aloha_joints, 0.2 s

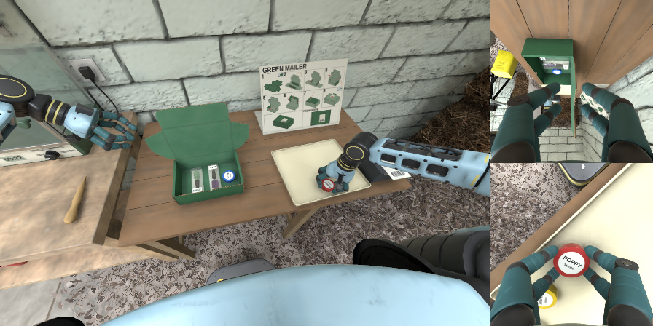R joints 97 89 -124 115 77 -65 -22, 358 -401 23, 0 0 -100, 63 78 0, 35, tips 19 -26 130, 19 26 131, -19 25 131, -19 -25 131. L joints 74 55 -65 68 121 -87 -166, 554 260 231, 2 -71 -70, 100 3 0, 30, tips 18 23 131, 19 -23 131, -19 -23 131, -19 23 131. Torso joints 702. Base. Head -12 54. Camera 125 -16 592, 57 -12 -81, -21 -98 0
[1.299, 0.956, -1.135, 1.191, 2.114, -1.517, -2.900, 0.27, 0.018, 0.023, 0.131, 0.019, -0.023, 0.131, -0.019, -0.023, 0.131, -0.019, 0.023, 0.131, 1.685, 1.545, -2.165, 2.007, 1.351, -1.134, -0.381, 0.32, 0.019, -0.026, 0.130, 0.019, 0.026, 0.131, -0.019, 0.025, 0.131, -0.019, -0.025, 0.131, 0.702, 0.000, 0.000, 0.000, -0.210, 0.943]

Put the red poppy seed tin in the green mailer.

[1.298, 0.957, -1.135, 1.192, 2.114, -1.517, -2.900, 0.27, 0.018, 0.023, 0.131, 0.019, -0.023, 0.131, -0.019, -0.023, 0.131, -0.019, 0.023, 0.131, 1.752, 1.600, -2.071, 2.086, 1.399, -1.293, -0.362, 0.18, 0.018, -0.015, 0.127, 0.019, 0.008, 0.125, -0.019, 0.008, 0.126, -0.019, -0.007, 0.125, 0.702, 0.000, 0.000, 0.000, -0.209, 0.942]
